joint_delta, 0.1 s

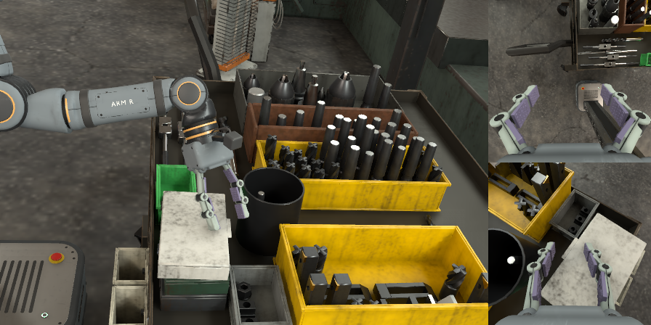R joints 16 22 87 -10 -81 -124, 569 -464 131, 32 -53 -78, -85 -53 1, 54. L joints 19 114 124 113 -76 -149, 418 335 460, 30 -5 -95, -2 -100 4, 106. Torso joints 793. Camera 423 -1257 793, 17 81 -56, 99 -12 12

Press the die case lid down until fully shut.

R500502505504495499500 L498505499503504498500
